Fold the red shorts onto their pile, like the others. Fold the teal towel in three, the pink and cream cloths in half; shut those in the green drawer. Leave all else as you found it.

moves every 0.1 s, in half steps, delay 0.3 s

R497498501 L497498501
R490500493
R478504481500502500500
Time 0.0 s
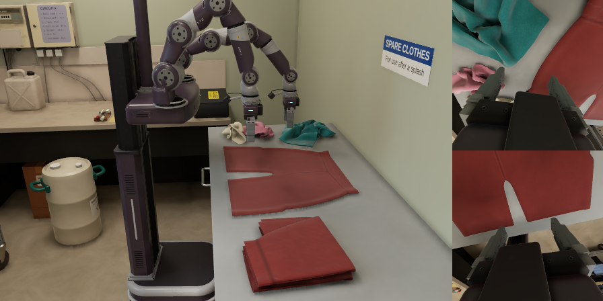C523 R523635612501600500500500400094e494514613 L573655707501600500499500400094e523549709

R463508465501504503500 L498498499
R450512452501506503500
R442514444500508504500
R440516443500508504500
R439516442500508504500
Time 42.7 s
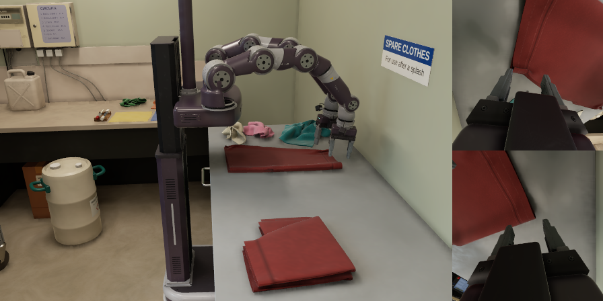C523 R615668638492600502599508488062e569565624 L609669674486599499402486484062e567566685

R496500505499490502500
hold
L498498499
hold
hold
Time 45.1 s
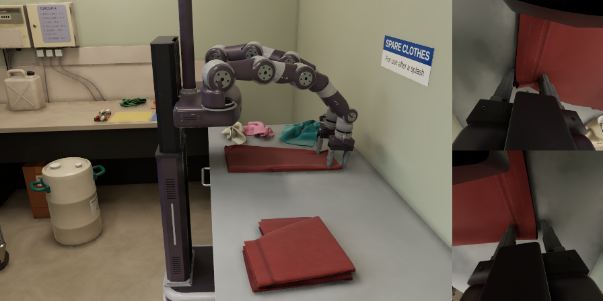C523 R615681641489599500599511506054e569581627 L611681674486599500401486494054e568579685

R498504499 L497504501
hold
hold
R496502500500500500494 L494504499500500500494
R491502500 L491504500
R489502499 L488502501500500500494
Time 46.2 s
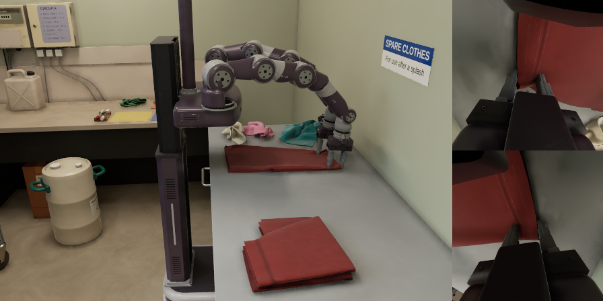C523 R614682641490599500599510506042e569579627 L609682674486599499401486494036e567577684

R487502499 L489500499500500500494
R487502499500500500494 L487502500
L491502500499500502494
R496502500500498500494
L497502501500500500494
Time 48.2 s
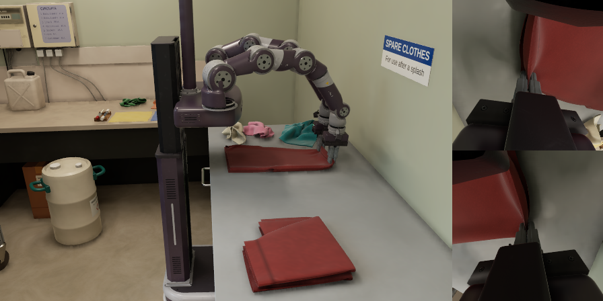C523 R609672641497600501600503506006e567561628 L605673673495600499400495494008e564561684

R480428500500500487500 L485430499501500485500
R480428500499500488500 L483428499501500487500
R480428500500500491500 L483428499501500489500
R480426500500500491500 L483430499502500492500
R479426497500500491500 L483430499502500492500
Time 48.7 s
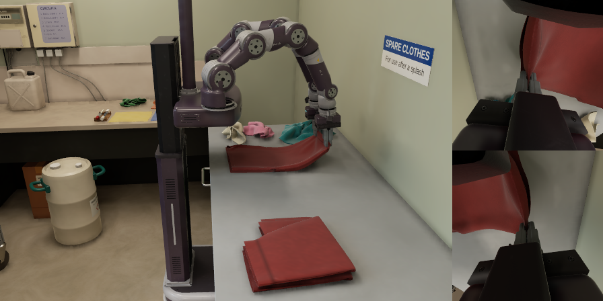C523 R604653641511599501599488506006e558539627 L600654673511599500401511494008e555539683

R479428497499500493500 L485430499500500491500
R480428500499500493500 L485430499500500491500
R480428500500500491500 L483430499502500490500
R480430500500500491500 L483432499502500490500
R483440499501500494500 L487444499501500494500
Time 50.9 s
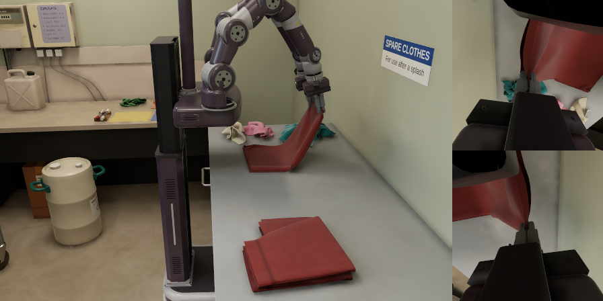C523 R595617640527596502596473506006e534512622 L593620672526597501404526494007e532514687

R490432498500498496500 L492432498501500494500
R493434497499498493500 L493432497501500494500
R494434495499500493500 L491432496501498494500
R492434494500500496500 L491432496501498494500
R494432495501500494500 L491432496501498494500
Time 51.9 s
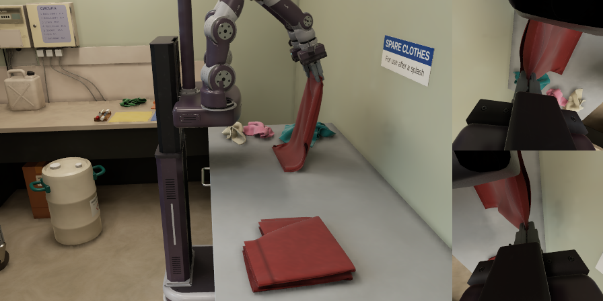C523 R591584638537593504593463507006e511499614 L589586671537593502407537492007e510500693

R498434481501496494500 L493434481501496494500
R499434478500496491500 L495434478501496494500
R499438479500496491500 L495436478502496492500
R500448482 L495448482501496494500
R500464487500498496500 L495462487500496496500
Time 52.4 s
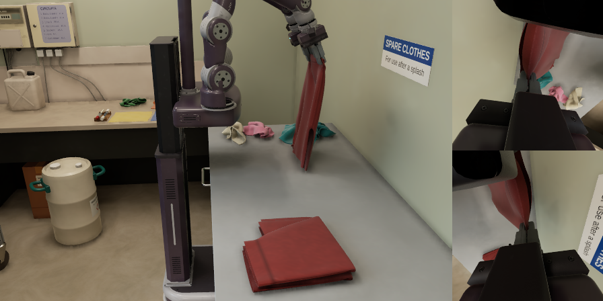C523 R591565634544590505589456511006e502497610 L587567666543590505411543490007e503498694

R499482493 L499480493
hold
hold
hold
R497496501
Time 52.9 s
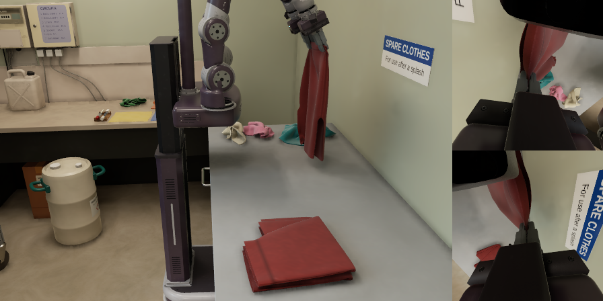C523 R591557631546588507587453512006e499496608 L587559663546589506412546488007e502498694

hold
hold
hold
hold
hold
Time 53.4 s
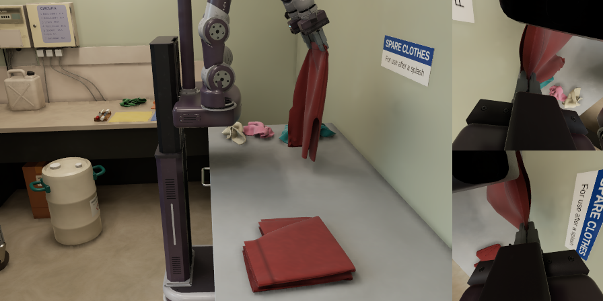C523 R592557631546588506588453512006e499496608 L587559663546589506412546488007e502498694

hold
hold
hold
hold
hold
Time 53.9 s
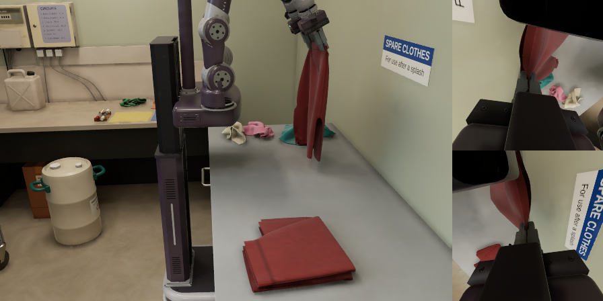C523 R592557631546588506588453512006e499496608 L587559663546589506412546488007e502498694

hold
hold
hold
hold
hold
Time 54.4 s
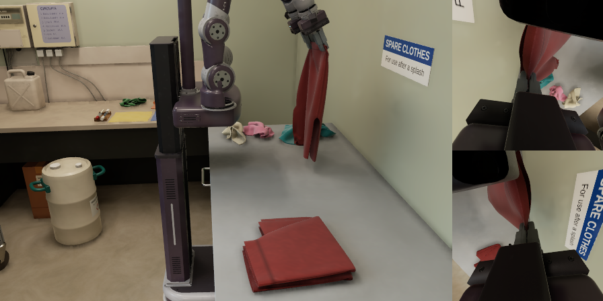C523 R592557631546588506588453512006e499496608 L587559663546589506412546488007e502498694

hold
hold
hold
hold
hold
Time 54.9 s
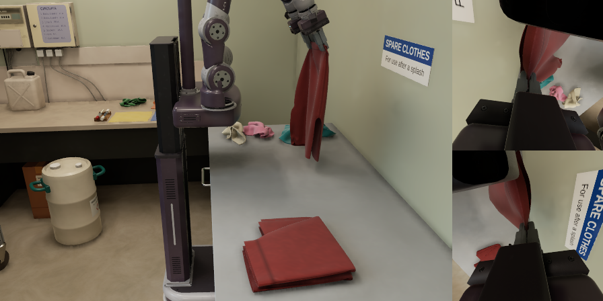C523 R592557631546588506588453512006e499496608 L587559663546589506412546488007e502498694

hold
hold
hold
hold
hold
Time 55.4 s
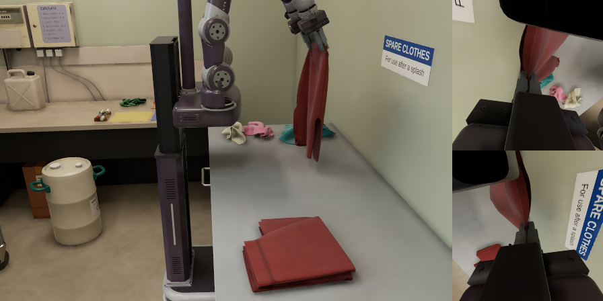C523 R592557631546588506588453512006e499496608 L587559663546589506412546488007e502498694

hold
hold
hold
hold
hold
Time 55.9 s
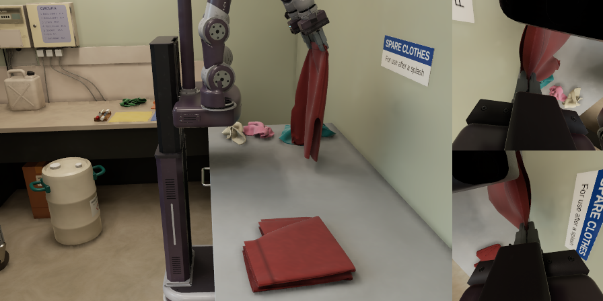C523 R592557631546588506588453512006e499496608 L587559663546589506412546488007e502498694

hold
hold
hold
hold
hold
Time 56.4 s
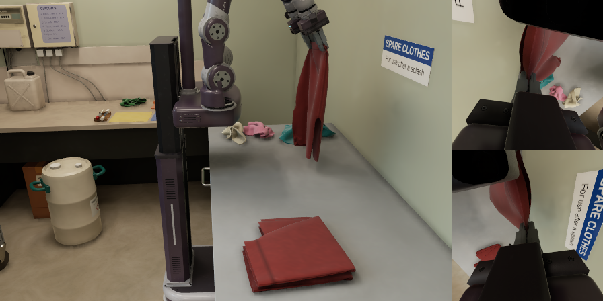C523 R592557631546588506588453512006e499496608 L587559663546589506412546488007e502498694

hold
hold
hold
hold
hold
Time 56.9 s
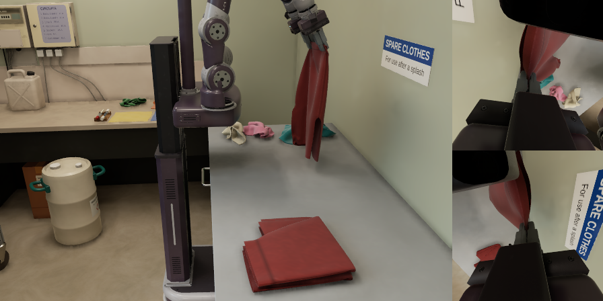C523 R592557631546588506588453512006e499496608 L587559663546589506412546488007e502498694

hold
hold
hold
hold
hold
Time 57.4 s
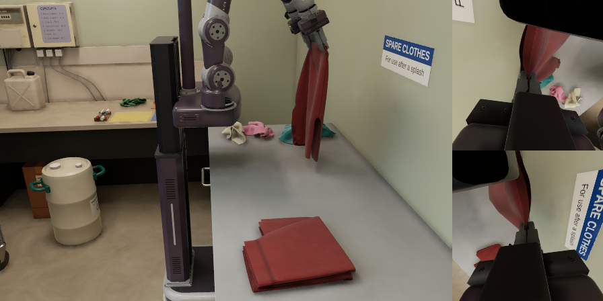C523 R592557631546588506588453512006e499496608 L587559663546589506412546488007e502498694

hold
hold
B499497500
B497492500
L496498498501500498500 B494487500
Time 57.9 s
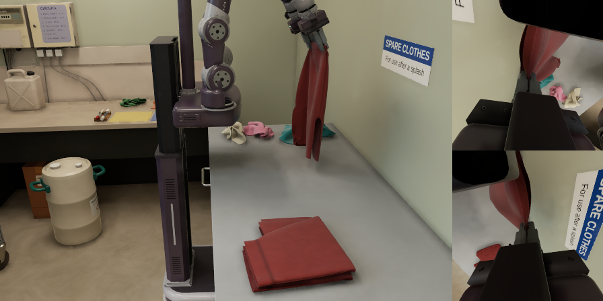C523 R592557631546588506588453512006e499496608 L587559663546589506412546488007e502498694

R494498493 B491481500
B489475500
B487469500
B484464500
B482459500
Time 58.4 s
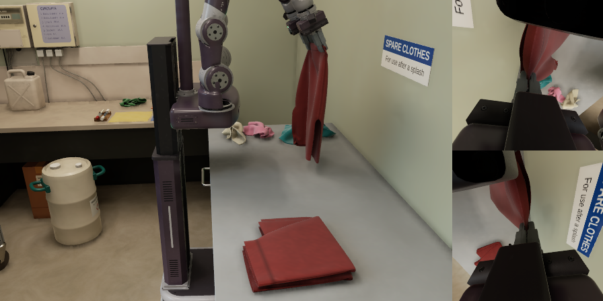C523 R588557623546588506588453512006e495496600 L583559655546588506412547488007e498497686

L497496496 B480454501
B479450501
B477446500
B475442500
B474440500
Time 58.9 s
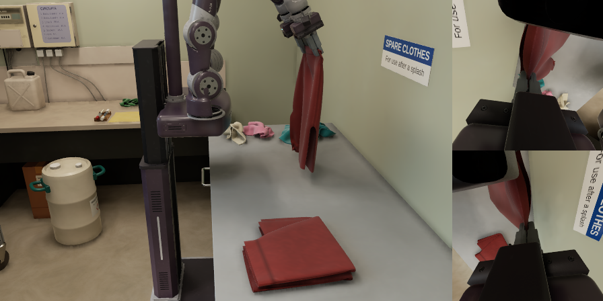C523 R578557597546588506587453512006e486496577 L573559629546588506412547488007e489497663

B473438500
B471435500
B471433501
B471432501
B471432500
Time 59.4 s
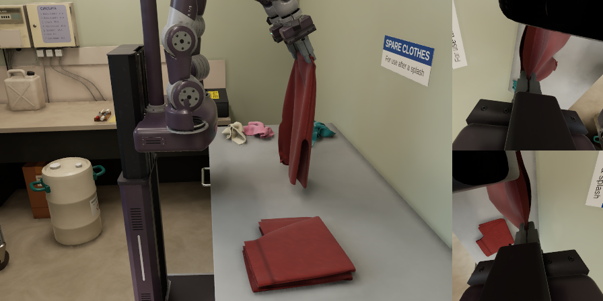C523 R565557567546588506588453512006e473496544 L561559599546588506412547488007e475498630

B470432500
B471433501
B471434501
B472436500
B473438500
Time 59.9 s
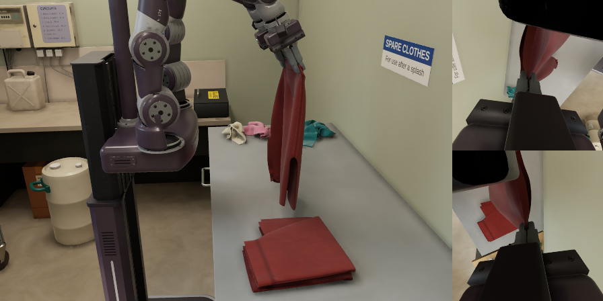C523 R550557530546588507587453512006e458496507 L545559561546588507412547487007e460498593

B474441500
B476443500
B477447500
B479451501
B481456501
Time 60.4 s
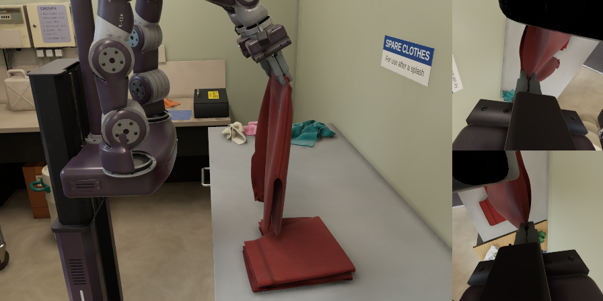C523 R536557496546588507587453512006e444496473 L532559528546588507412547487007e447498559

B483460500
B485465500
B487471500
B489477500
B492482500
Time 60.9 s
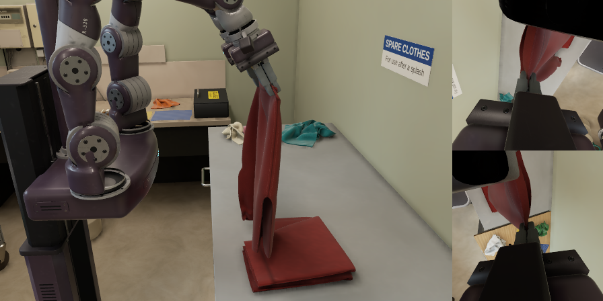C523 R527557473546588507587453513006e435496450 L522559505546588507413547487007e437498536

B495488500
B497494500
hold
hold
hold
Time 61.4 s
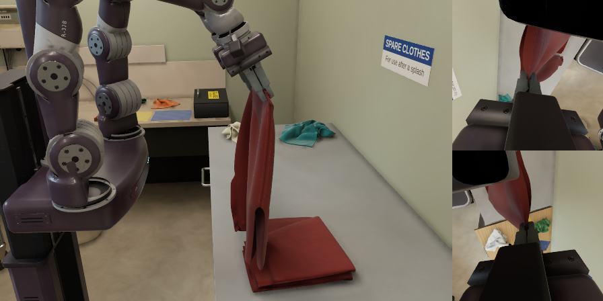C523 R523557464546588507587453513006e431496441 L518559496546588507413547487007e433498527

hold
hold
hold
hold
hold
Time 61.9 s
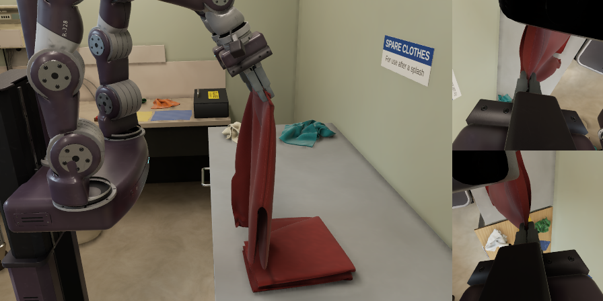C523 R524557465546588507587453513006e431496441 L519559496546588507412547487007e433498527

hold
hold
hold
hold
hold
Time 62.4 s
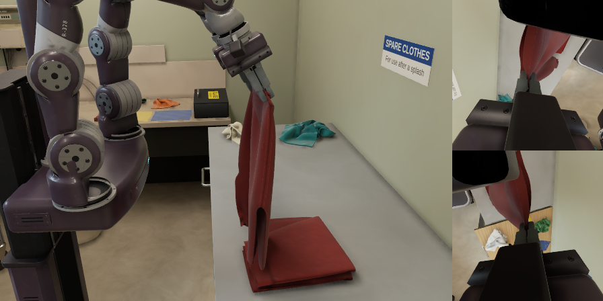C523 R524557465546588507587453513006e431496441 L519559497546588507412547487007e433498527

hold
hold
hold
hold
hold
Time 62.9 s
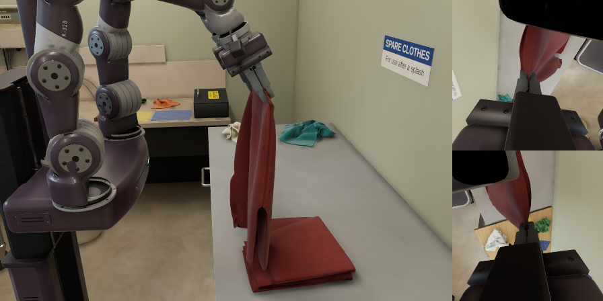C523 R524557465546588507587453513006e431496442 L519559497546588507412547487007e433498527

hold
hold
hold
hold
hold
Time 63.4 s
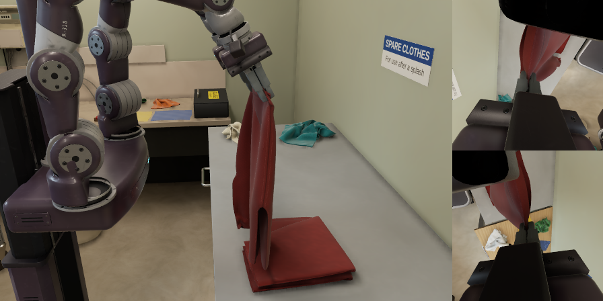C523 R524557465546588507587453513006e431496441 L519559496546588507412547487007e433498527

hold
hold
hold
hold
hold
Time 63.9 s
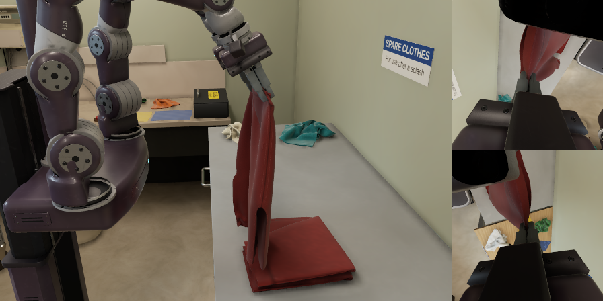C523 R524557465546588507587453513006e431496441 L519559496546588507412547487007e433498527

hold
hold
hold
hold
hold
